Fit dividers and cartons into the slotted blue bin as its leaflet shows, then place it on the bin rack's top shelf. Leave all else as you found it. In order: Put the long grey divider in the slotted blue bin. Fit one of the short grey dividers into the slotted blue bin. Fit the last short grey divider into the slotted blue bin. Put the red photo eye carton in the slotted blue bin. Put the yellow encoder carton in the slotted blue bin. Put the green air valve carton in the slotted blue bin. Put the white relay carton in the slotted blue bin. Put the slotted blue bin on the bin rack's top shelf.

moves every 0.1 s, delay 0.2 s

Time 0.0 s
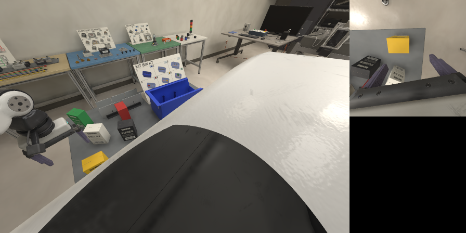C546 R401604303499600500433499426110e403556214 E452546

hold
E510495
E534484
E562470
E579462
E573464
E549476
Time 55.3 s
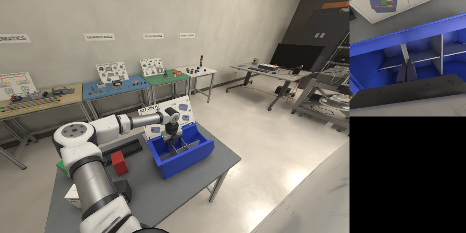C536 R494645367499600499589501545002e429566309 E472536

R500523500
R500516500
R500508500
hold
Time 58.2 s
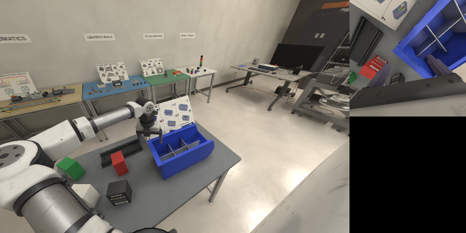C536 R464625359500600500599500489100e414562287 E472536

R463504491500521500500
R463506491500521500500
R463508490500520500500
R464509490500520500500
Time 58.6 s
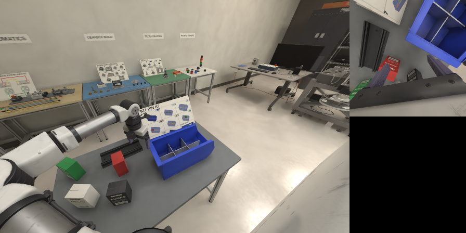C536 R449627355500600500592500461100e408565277 E472536

R464510491500521501500
R463511491500521501500e493513481
R463511491500520500500
R465511491500519500500
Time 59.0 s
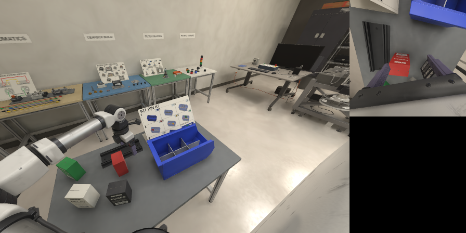C536 R434630352500600500577500436100e404569268 E472536

R468510492500518500500
R475508494500514500500
R483505496500510500500
R492502498
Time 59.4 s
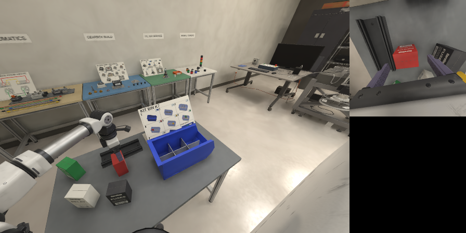C536 R421634348500600500558500418100e402573261 E472536

hold
hold
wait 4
R500510500
R500519500
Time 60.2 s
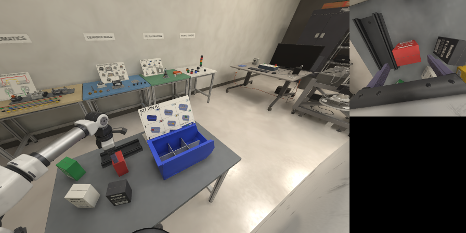C536 R418635347500600500553500415100e402574259 E472536

R500526500
R500527501
R500524500
R500519500
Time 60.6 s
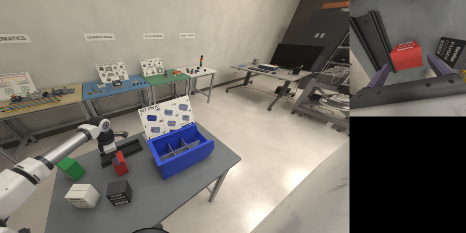C536 R418643347500600500553500415100e401577259 E472536

R500511500
hold
hold
R500500500500500500477
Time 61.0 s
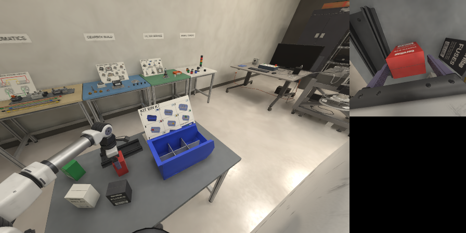C536 R418649348500600500553500415100e401581260 E472536

hold
hold
hold
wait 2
R500498500
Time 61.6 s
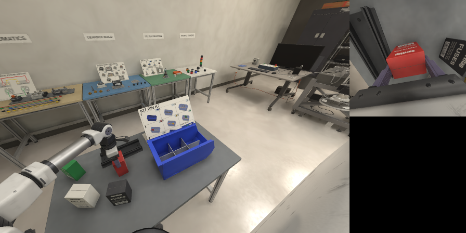C536 R418649348500600500553500415080e401581260 E472536

R500489500500500500497
R501477500
R503462500500498500500
R507451500500495500500
R516450500500490500500
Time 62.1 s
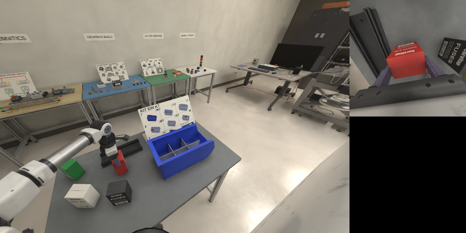C536 R418645348500600500553500415079e401579260 E472536

R526455500500485500500
R533462500500481500500
R534465501500480500500
R534468500499479500500
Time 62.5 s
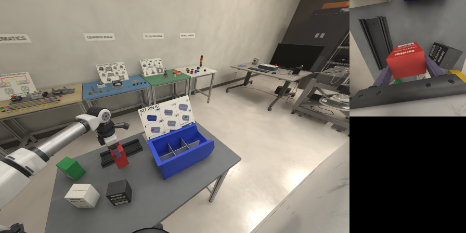C536 R424627348500600500563500422079e403569260 E472536

R534468500500479500500
R534469501500479500500
R533471500500480499500
R534476500500480499500
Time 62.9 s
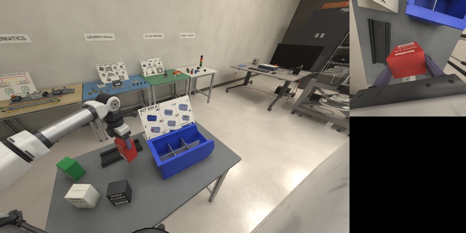C536 R438613348500600500583500444079e406559264 E472536

R534482500500480500500e509486513
R534488501500480500500e506498517
R534493500499479500500e504503518
R534497500500479499500
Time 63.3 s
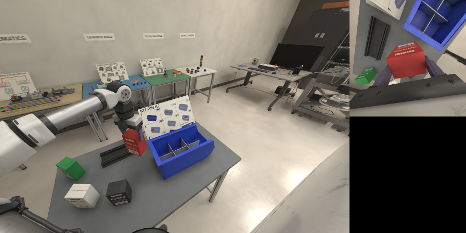C536 R451603348500600500595500469079e410551268 E472536

R534499500500479500500e507498518
R534500500500480500500e507503520
R534500501500480500500e509500521
R534500501500480499500e510497519
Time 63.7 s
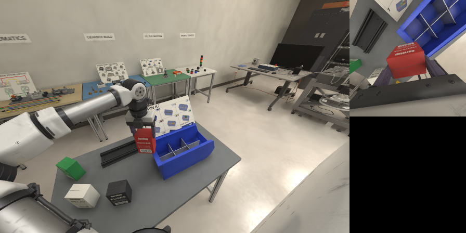C536 R465602348500600500600500498079e412551275 E472536

R534499500500480500500e510502522
R532499499500480500500e511502522
R529499500500482500500e512496518
R522499500500486499500e510497514
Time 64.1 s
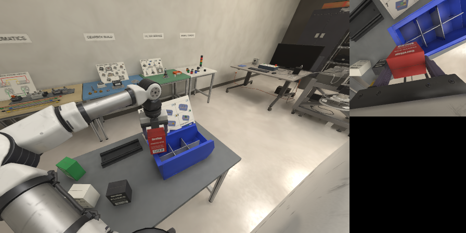C536 R479602348500600500597500526079e416551284 E472536

R516500500500491499500e506502511
R508500500e503504507
R502500500500499500500
hold
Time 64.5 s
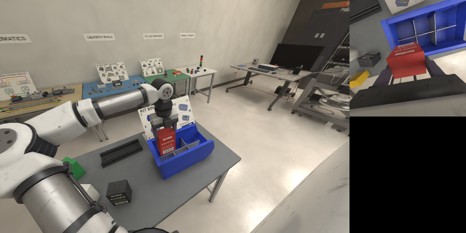C536 R488602348500600500589500545079e419551290 E472536

hold
hold
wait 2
R501509499
R502519499500499501500
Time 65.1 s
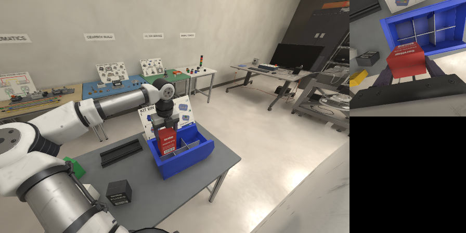C536 R489602348500600500589500546079e420551291 E472536

R501530499
R500536500
R500540500
R500540500
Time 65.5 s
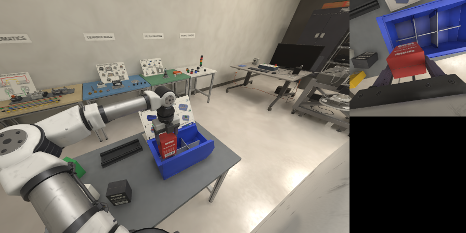C536 R489611348499600500588500547079e419554292 E472536

R501539500
R501537500
R502534501e499519507
R503532501
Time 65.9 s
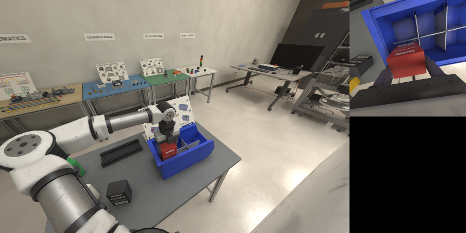C536 R489627348499600500588500547079e418560294 E472536

R503528501
R502525501
R501523500
R500522500
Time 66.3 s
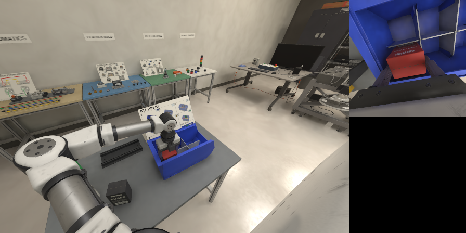C536 R490640348500600500588500547079e418568296 E472536

R500519500
R500516500
R500510500
hold
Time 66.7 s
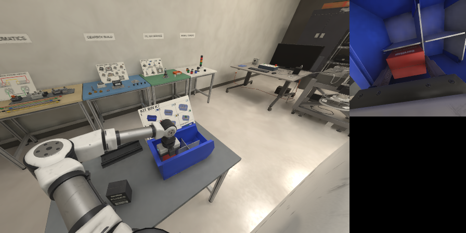C536 R490648348500600500588500547079e418572298 E472536

R500504500
hold
hold
R500504500500500500507
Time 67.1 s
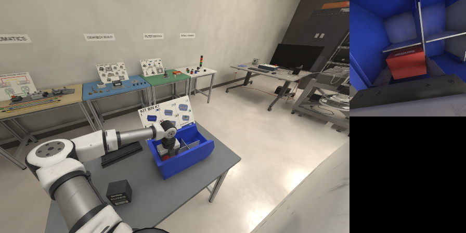C536 R490649349499600501588500547079e418573299 E472536

hold
hold
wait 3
R499496500
R499486500
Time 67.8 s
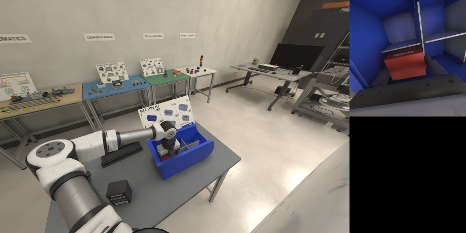C536 R490650348500600501588500547086e418573298 E472536

R499470500
R500455500
R495450494
R485453485
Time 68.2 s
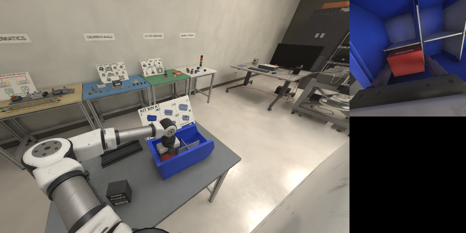C536 R490644348500600501588500547086e418570297 E472536

R482466482e485495474
R489483488e488518488
Re493535502
Re497537507
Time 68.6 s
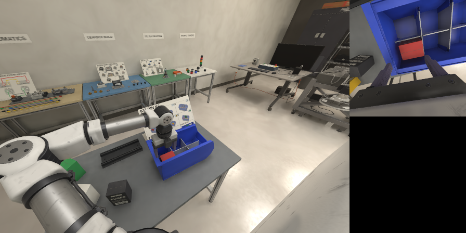C536 R486626344499600501588500547086e415562289 E472536

Re499538507
Re500540507
Re502541507
R496501495500500500514e499530499
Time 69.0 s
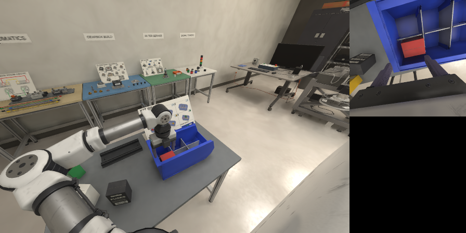C536 R485625343499600501588500547086e413576291 E472536

R481503480e485500474
R466501465e473471446
R458502456500499500500e472472432
R459504455e477491430
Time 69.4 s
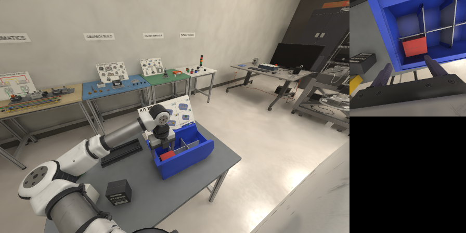C536 R482625340500600501589500547093e411586288 E472536

R459505457e483505430
R459504457e489510429
R459504456499499500500
R459504456e501497422
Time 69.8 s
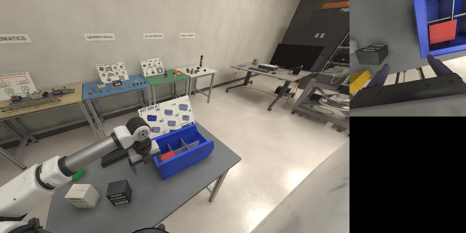C536 R466627322500600501588500547100e401580260 E472536

R459505457500499500500e509492420
R458506456
R459506456
R458506456
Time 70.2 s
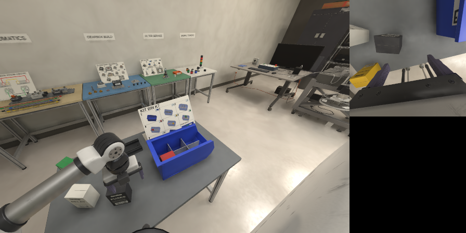C536 R449629305500600500588500548100e401581229 E472536

R459506456
R459506456499499500500e534517443
R459506456e535522452
R459506457e535519458
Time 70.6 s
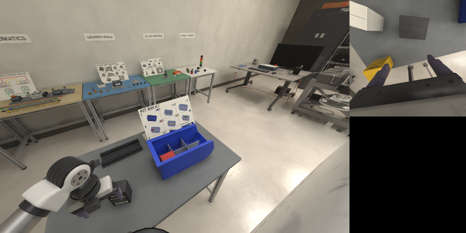C536 R433631287500600501588499548100e412586200 E472536

R461505459500499501500
R466504464
R474503473e520505482
R483503483e511511492
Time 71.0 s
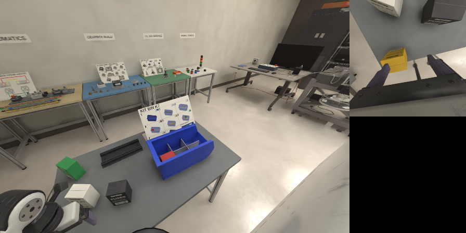C536 R417633269501600501587499549100e426593182 E472536

R492501492e505511497
hold
R500500500
hold
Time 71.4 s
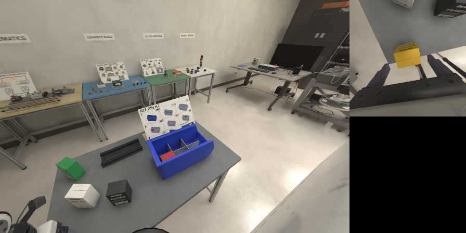C536 R409634261500600501587499550100e432596177 E472536

hold
hold
hold
R501509497497500498500e498491501
R503519495494500497500e497481499
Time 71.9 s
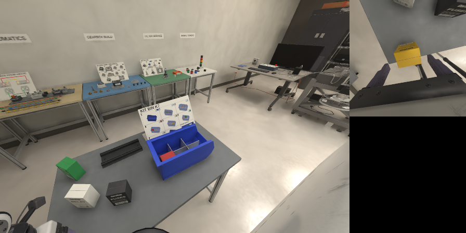C536 R409635261500600500587500550100e432597177 E472536

R503527494494500497500e497477500
R502528496496501498500e498483500
R501525498e499495501
R500520499499500500500e499503502
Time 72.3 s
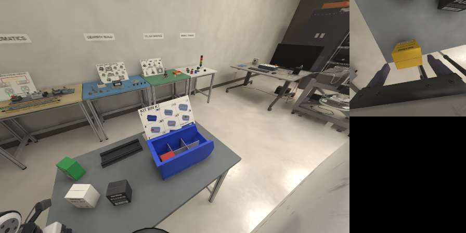C536 R410641260503600494587500550100e431591177 E472536

R500512500e500504500
hold
hold
R500500500500500500476
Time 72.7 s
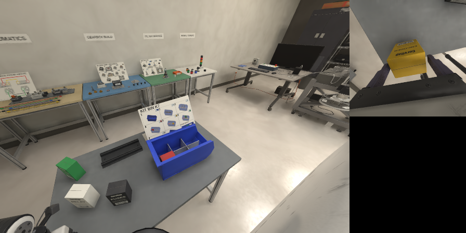C536 R410649259504600492587500549100e431590177 E472536

hold
hold
hold
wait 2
R500498500
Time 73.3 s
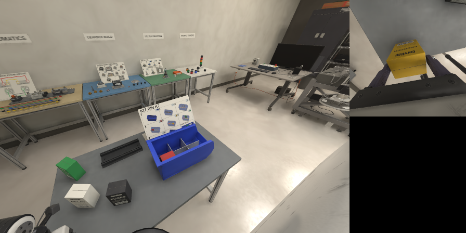C536 R410649259504600492587500549086e431590177 E472536

R500490500
R500478500
R503463503
R508453507e495467504
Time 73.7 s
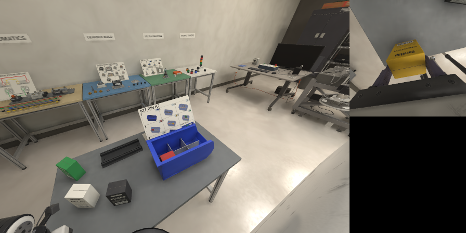C536 R410648259504600492587500549079e431589177 E472536

R520455518e490457511
R531464528e483463519
R538474535e477474527
R540477538
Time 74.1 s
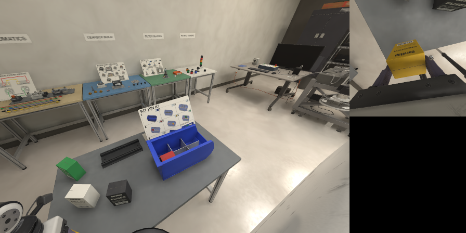C536 R414632262504600492587500549079e429578179 E472536

R542479538501501499500
R542480538
R542480538
R542480538
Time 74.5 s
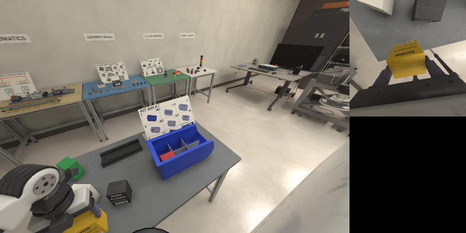C536 R430622277504600492587501549079e419567192 E472536

R543480539e478481560
R543480539e482483564
R542480539500500499500
R541480538e495477565
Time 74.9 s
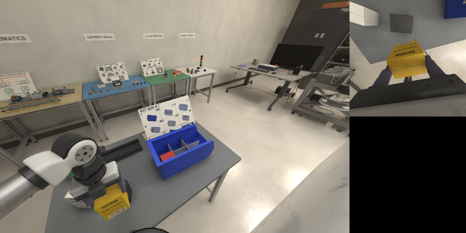C536 R446614292504600493587500548079e410558213 E472536

R542481539e497486569
R543483539e498499574
R544488539500501500500e503501574
R544491539e508506574
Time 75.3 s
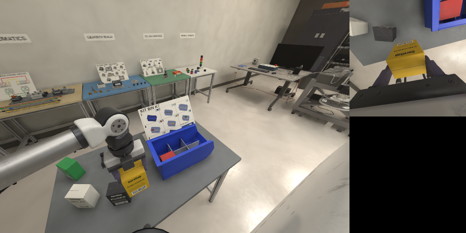C536 R463607307504600492587500548079e406550240 E472536

R544495539e516501570
R544498540e522496564
R544499540e526500562
R544500540e528509561
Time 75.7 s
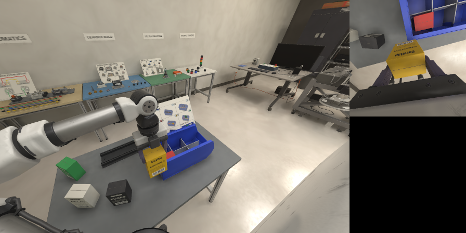C536 R481603323504600492588500548079e410552270 E472536

R544500540e532507556
R544500540
R544499540500501500500
R543500540
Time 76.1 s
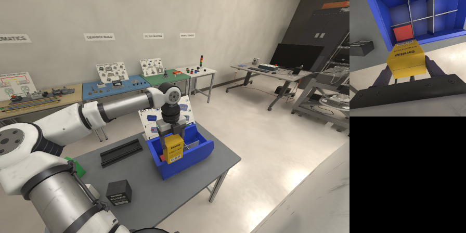C536 R499603339504600492588500548079e422553294 E472536

R543500540
R543500540
R541500538
R537500535
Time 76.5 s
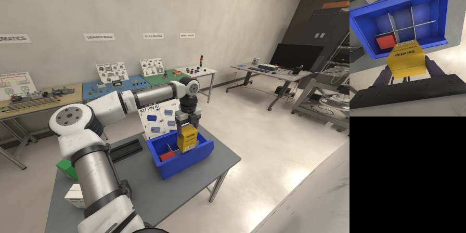C536 R516603355504600491588501547079e439552312 E472536

R528500527
R518499519
R508499510
hold
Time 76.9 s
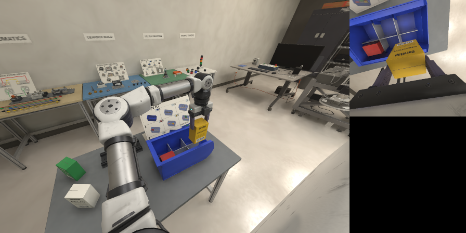C536 R532603369504600491588500547079e456553322 E472536

hold
hold
hold
hold
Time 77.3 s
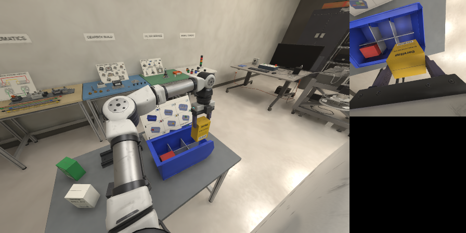C536 R534603371504600492588500547079e459553324 E472536

hold
R497508500
R495518500500501500500
R495529500
R499535500
R500539499
